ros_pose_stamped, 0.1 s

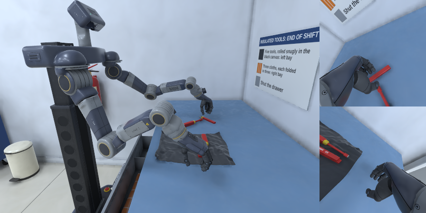R 563 -322 892, 0 7 -100, 100 0 0, 36, tips 15 21 124, 21 72 125, 4 72 125, -13 72 122, -27 75 109. L 689 248 888, 2 -5 -100, -87 -49 1, 31, tips 15 -24 124, 21 -70 125, 4 -70 125, -13 -71 122, -27 -73 109. Base. Camera 504 -864 1282, -11 95 -30, 99 11 -4
right_pose: {position: {x: 0.5632, y: -0.3221, z: 0.8920}, orientation: {x: -0.708, y: -0.706, z: -0.026, w: 0.024}}
right_gripper: {position: 0.0362}
right_thumb: {thumb_x: 0.0149, thumb_y: 0.0210, thumb_z: 0.1239}
right_index: {index_x: 0.0212, index_y: 0.0721, index_z: 0.1250}
right_middle: {middle_x: 0.0043, middle_y: 0.0723, middle_z: 0.1249}
right_ring: {ring_x: -0.0130, ring_y: 0.0722, ring_z: 0.1218}
right_little: {little_x: -0.0274, little_y: 0.0746, little_z: 0.1091}
left_pose: {position: {x: 0.6891, y: 0.2482, z: 0.8883}, orientation: {x: 0.863, y: -0.504, z: 0.022, w: 0.017}}
left_gripper: {position: 0.0314}
left_thumb: {thumb_x: 0.0147, thumb_y: -0.0237, thumb_z: 0.1243}
left_index: {index_x: 0.0209, index_y: -0.0701, index_z: 0.1252}
left_middle: {middle_x: 0.0044, middle_y: -0.0702, middle_z: 0.1253}
left_ring: {ring_x: -0.0128, ring_y: -0.0706, ring_z: 0.1220}
left_little: {little_x: -0.0272, little_y: -0.0728, little_z: 0.1093}
base: {forward: 0.0000, left: 0.0000, turn_left: 0.000}

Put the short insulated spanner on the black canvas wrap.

right_pose: {position: {x: 0.5633, y: -0.3224, z: 0.8919}, orientation: {x: -0.708, y: -0.705, z: -0.025, w: 0.024}}
right_gripper: {position: 0.0364}
right_thumb: {thumb_x: 0.0151, thumb_y: 0.0216, thumb_z: 0.1239}
right_index: {index_x: 0.0212, index_y: 0.0723, index_z: 0.1251}
right_middle: {middle_x: 0.0043, middle_y: 0.0724, middle_z: 0.1249}
right_ring: {ring_x: -0.0129, ring_y: 0.0718, ring_z: 0.1218}
right_little: {little_x: -0.0274, little_y: 0.0744, little_z: 0.1091}
left_pose: {position: {x: 0.6944, y: 0.2706, z: 0.8814}, orientation: {x: 0.873, y: -0.488, z: 0.024, w: 0.011}}
left_gripper: {position: 0.0316}
left_thumb: {thumb_x: 0.0149, thumb_y: -0.0235, thumb_z: 0.1243}
left_index: {index_x: 0.0209, index_y: -0.0697, index_z: 0.1254}
left_middle: {middle_x: 0.0044, middle_y: -0.0699, middle_z: 0.1252}
left_ring: {ring_x: -0.0128, ring_y: -0.0701, ring_z: 0.1220}
left_little: {little_x: -0.0280, little_y: -0.0727, little_z: 0.1094}
base: {forward: 0.0000, left: 0.0001, turn_left: 0.000}
